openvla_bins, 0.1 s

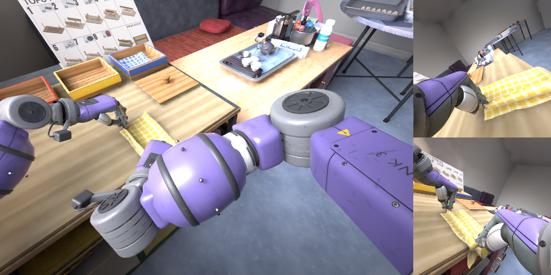R -128 63 461, -17 26 95, 26 -92 29, 0, tips 11 47 123, 22 48 125, 2 53 127, -13 47 121. L -254 -40 551, 21 45 87, -53 80 -28, 0, tips 10 -49 122, 22 -48 125, 1 -53 127, -12 -46 122. Base. Head 0 50. Camera 435, 0 -64 -77

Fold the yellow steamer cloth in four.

129 125 127 126 126 128 0 128 128 128 128 128 128 128 128 128 128 128 128 129 125 126 126 128 130 0 128 128 128 128 128 128 128 128 128 128 128 128 128 128 128 128 128
